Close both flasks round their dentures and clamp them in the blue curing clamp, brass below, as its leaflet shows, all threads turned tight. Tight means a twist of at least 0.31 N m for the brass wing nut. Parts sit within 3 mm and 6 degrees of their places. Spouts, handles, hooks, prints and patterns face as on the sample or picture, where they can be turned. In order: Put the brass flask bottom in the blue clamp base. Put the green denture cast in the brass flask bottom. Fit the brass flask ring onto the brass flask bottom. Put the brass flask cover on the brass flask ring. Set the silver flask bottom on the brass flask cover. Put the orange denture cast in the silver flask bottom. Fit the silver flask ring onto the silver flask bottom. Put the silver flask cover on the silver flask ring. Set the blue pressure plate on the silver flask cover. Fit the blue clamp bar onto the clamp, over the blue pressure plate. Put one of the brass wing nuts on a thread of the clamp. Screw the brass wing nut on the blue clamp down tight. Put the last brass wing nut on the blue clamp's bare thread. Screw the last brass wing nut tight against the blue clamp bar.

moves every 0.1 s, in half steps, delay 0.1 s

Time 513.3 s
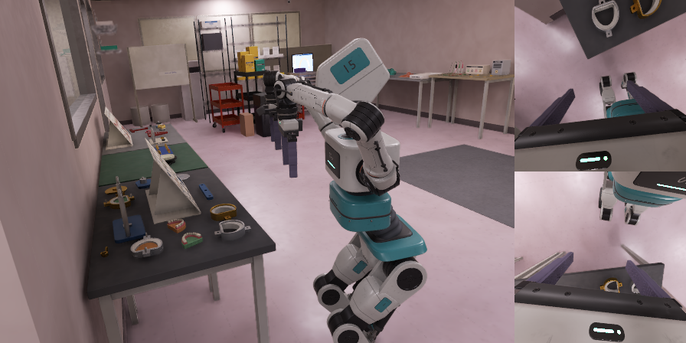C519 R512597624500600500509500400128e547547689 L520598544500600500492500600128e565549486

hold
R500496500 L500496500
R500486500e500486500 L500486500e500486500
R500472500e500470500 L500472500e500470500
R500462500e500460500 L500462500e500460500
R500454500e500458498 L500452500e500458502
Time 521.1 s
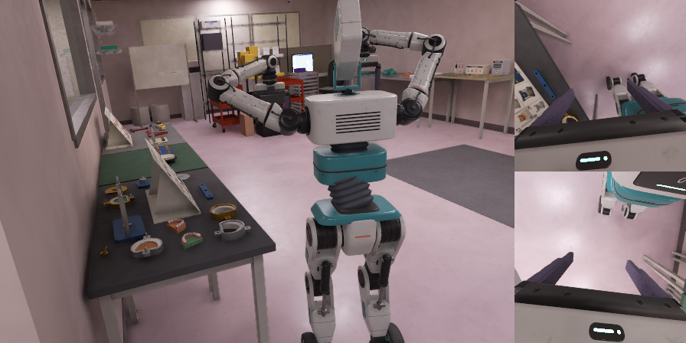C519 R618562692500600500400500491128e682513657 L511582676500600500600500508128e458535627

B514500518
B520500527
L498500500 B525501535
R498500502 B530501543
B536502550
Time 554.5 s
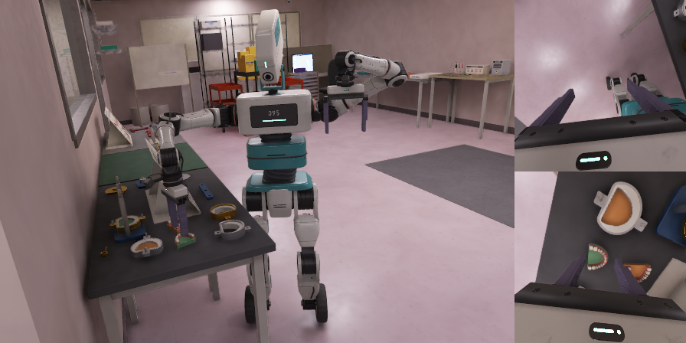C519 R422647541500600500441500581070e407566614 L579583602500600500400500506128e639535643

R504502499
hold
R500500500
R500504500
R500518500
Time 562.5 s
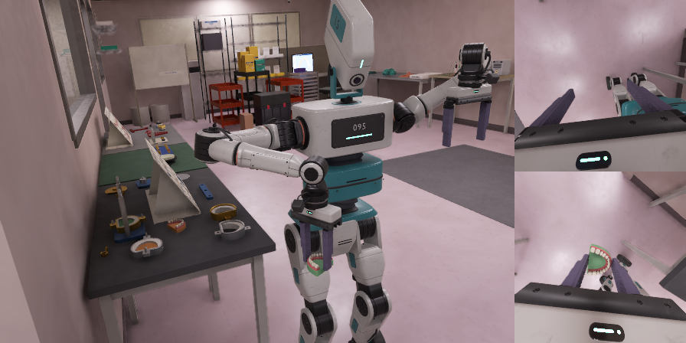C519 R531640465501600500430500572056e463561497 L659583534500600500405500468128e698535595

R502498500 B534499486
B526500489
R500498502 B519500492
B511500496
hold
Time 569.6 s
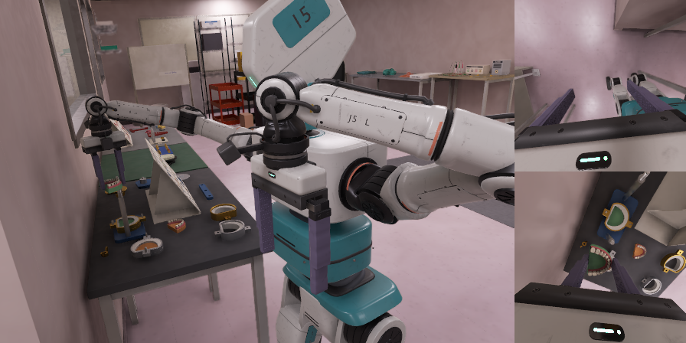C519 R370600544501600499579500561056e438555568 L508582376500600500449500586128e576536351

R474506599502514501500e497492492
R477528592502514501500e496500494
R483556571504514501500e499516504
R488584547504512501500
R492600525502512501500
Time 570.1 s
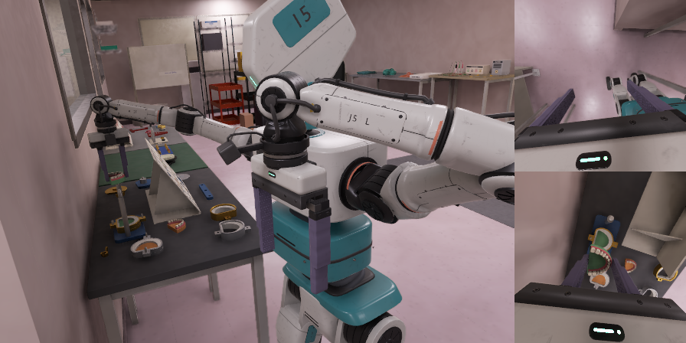C519 R364605569501600499587500550056e437556567 L508582377500600500449500586128e576536351

R496604509500512500500
R499604504499510502500
R499598502499508502500
R500578500500506500500
R500556500500504500500
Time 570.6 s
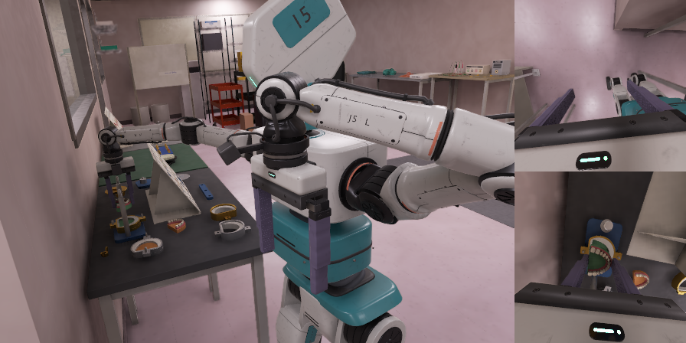C519 R363634573500600500591500541056e438566571 L508582377500600500449500586128e576536351

R500534500
R502518501
R500508500
R500502500500502500500
hold
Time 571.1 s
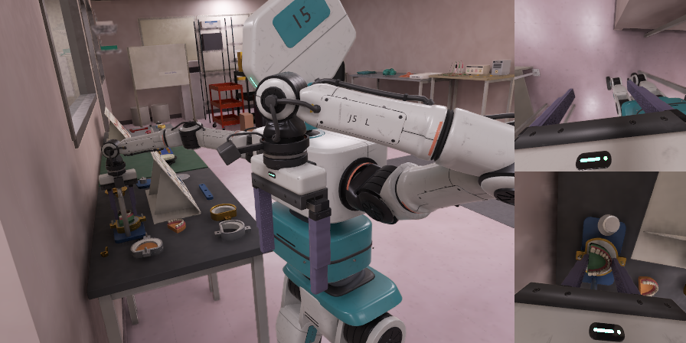C519 R363644573500600500592500539056e438568570 L508582377500600500449500586128e576536351

hold
hold
R499500497
R499504497
R498506499
R500508500
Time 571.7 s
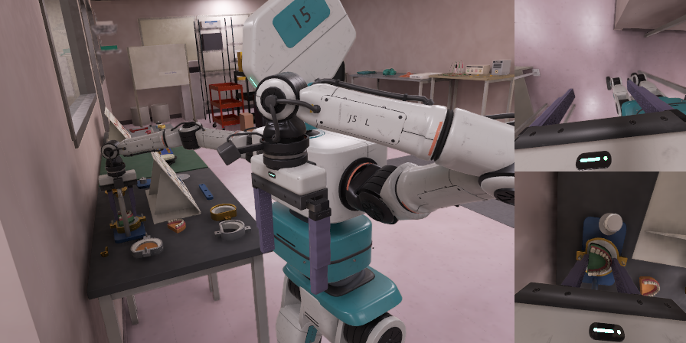C519 R363644573500600500592500538056e438569570 L508582376500600500449500586128e576536351

R500508500
R500508500
R500506500
R500506500
R500506500
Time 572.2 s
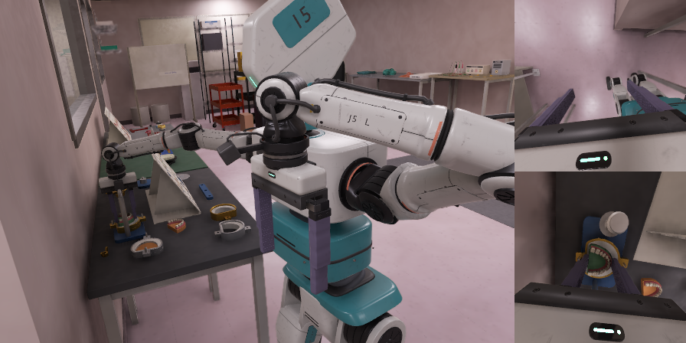C519 R363647573500600500592500538056e437569570 L508582376500600500449500586128e576536351

R500506500
R500504500
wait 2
R500504500500500500510
R500504500500500500505
hold
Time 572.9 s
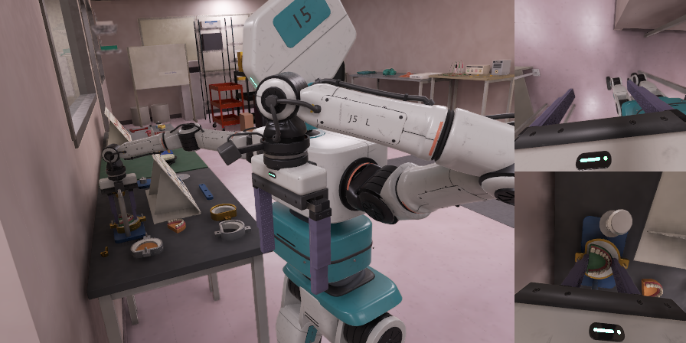C519 R363648572500600500592500538056e437570569 L508582376500600500449500586128e576536351

R500502500
hold
hold
R500494500
R500480500
R502460494
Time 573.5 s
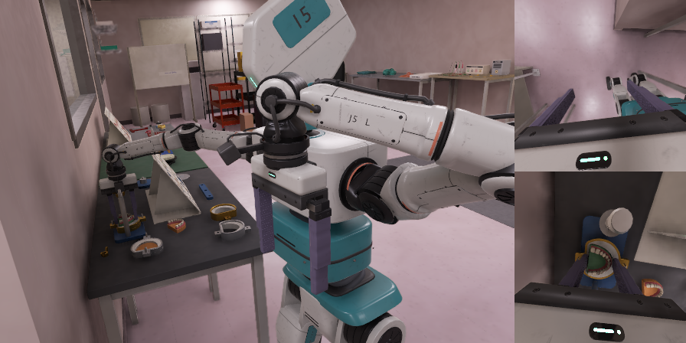C519 R363647572500600500592500539061e437570570 L508582376500600500449500586128e576536351

R505446482
R511450461500498500500
R522466433500496500500e517484517
R529482415500492500519
R534492406500488500500
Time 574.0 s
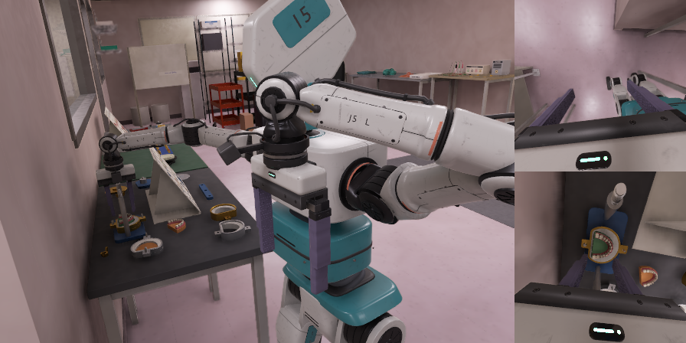C519 R366636564500600500592500540061e440566573 L508582376500600500449500586128e576535351

R539500406500486500539
R542502407498484499500
R548504409499484497536
R554504411499484497500
R560504416498482499500
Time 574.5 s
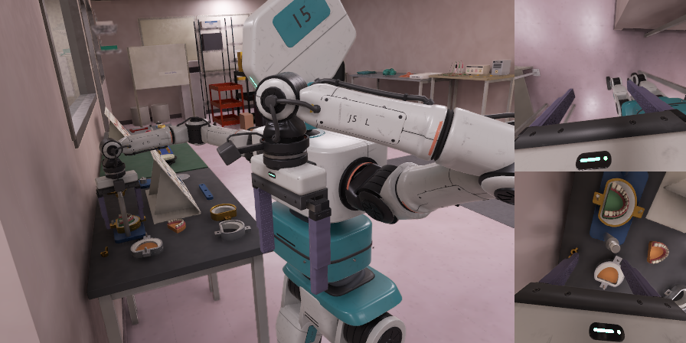C519 R377635538499600501585500552107e442566575 L508582377500600500449500586128e576535351

R568504424498482499500
R574504430499484497500
R577506435499484497500e502494501
R581506439498486499500
R584504443498488499500
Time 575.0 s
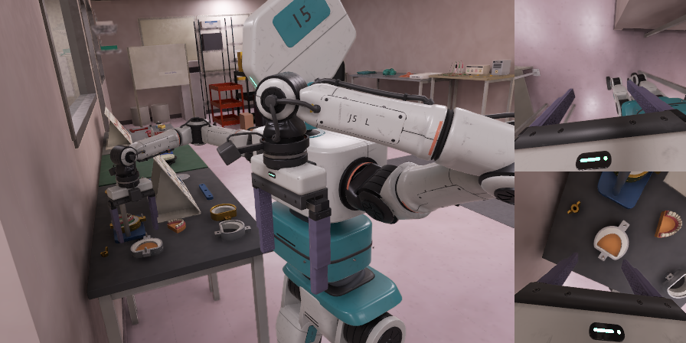C519 R396636517499600501576500565107e443566576 L508582376500600500449500586128e576535351

R582504450499490497500
R573504455
R555504468
R533502481
R517500489
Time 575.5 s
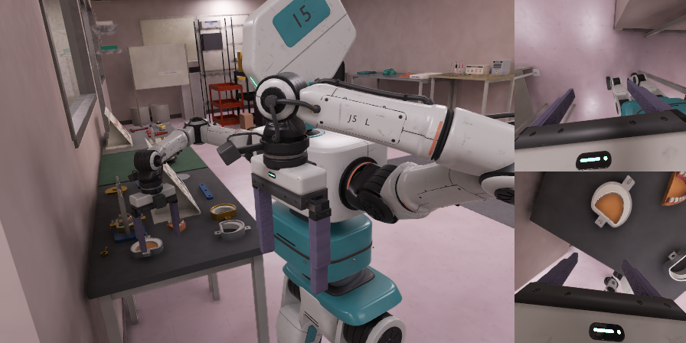C519 R416637504499600500571500570107e442566575 L508582376500600500449500586128e576535351

hold
hold
hold
B500500505
B500500518
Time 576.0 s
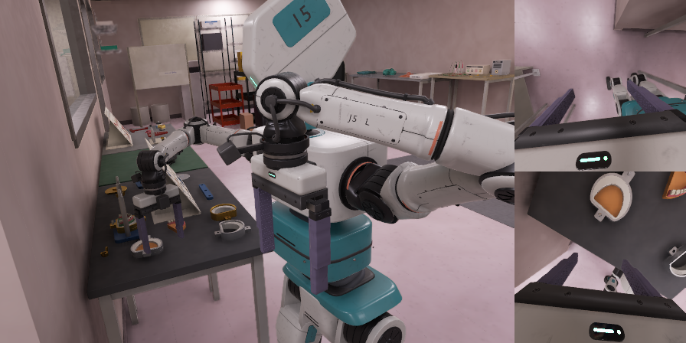C519 R419637503500600500571500570107e441565574 L508582376500600500449500586128e576535351

B500500535
R501500498 L503500499 B500500550
B500500559
R501500498 B500500561
B500500555
